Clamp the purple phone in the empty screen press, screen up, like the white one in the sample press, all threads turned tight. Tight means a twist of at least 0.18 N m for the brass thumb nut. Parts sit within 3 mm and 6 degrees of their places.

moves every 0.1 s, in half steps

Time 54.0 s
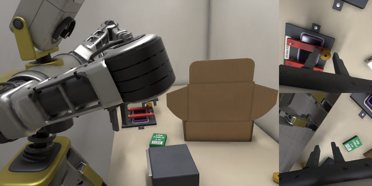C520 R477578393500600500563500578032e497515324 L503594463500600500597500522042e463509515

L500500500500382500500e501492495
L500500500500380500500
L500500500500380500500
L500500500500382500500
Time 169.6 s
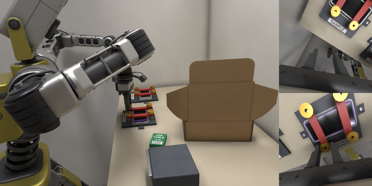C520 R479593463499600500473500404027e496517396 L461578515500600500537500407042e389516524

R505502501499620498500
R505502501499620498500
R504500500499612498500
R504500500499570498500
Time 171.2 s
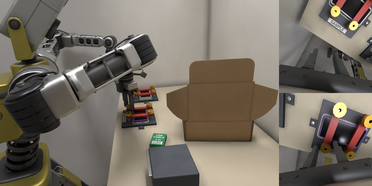C520 R480593463500600500563500422042e497520395 L461578515500600500537500407042e389516524

R500500500500382500500
R500500500500382500500
R500502500500380500500
R500500500500380500500
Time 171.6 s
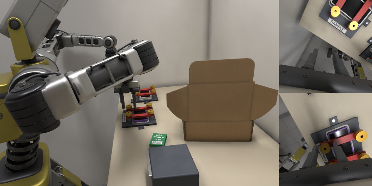C520 R480594463500600500600500501042e498524394 L461578515500600500537500407042e389516524

R500500500500382500500
R500500500500382500500
R500500500500386500500
R500500500500414500500
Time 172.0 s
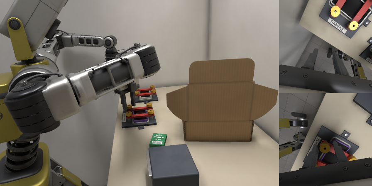C520 R480594463500600500565500576042e499527394 L461578515500600500537500407042e389516524

R500500500500444500500
R500500500500458500500
R500500500500460500500
R500500500500460500500
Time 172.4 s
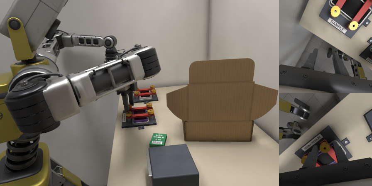C520 R480593463500600500537500593042e500528394 L461578515500600500537500407042e389516524

R500500500500456500500
R500500500500428500500
R500500500500398500500
R500500500500384500500
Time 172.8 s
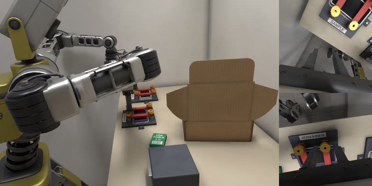C520 R480593463500600501476499597042e500529394 L461578515500600500537500407042e389516524

R500500500499382498500
R500502500499382498500
R500502500498392501477
R500500500500448500500
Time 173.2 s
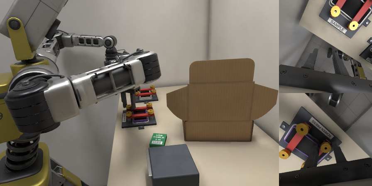C520 R480594463500600500417500555038e500531394 L461578515500600500537500407042e389516524

R500498500500506500500e498490501
R502498499500534500500
R502498499500540500500
R502498499500542500500
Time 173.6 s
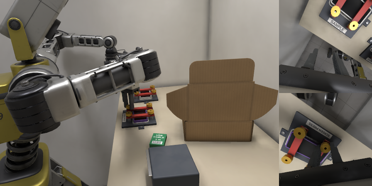C520 R480594463500600500428500570026e500530394 L461578515500600500537500407042e389516524

R502500499499546498500
R502500499499574498500
R500500500500596500500
R500500500500582500500
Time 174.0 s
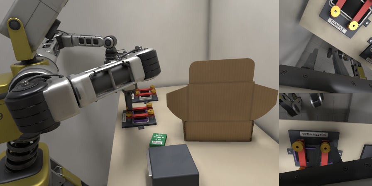C520 R480594463500600500477500597026e500529394 L461578515500600500537500407042e389516524

R501500502500556500500
R501500502500542500500
R501500502500540500500
R501500502500540500500
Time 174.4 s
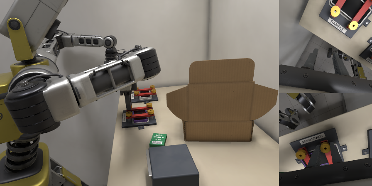C520 R480594462500600500510500599026e500529394 L461578515500600500537500407042e389516524

R501500502500540500500
R501500502500538500500
R500500500500500500500
hold
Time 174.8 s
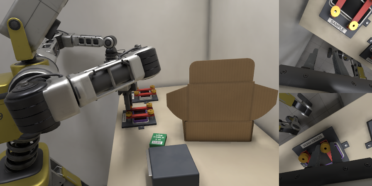C520 R480594462500600500522500597026e500528394 L461578515500600500537500407042e389516524

hold
hold
hold
R500500500500508500500
R498500501500548500500
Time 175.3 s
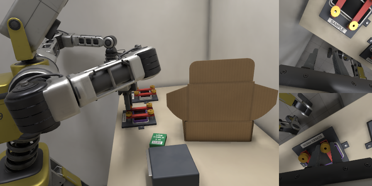C520 R480594462500600500529500596026e500528394 L461578515500600500537500407042e389516524

R499498503500592500500
R499498503500612500500
R499498503500616500500
R499498503500616500500
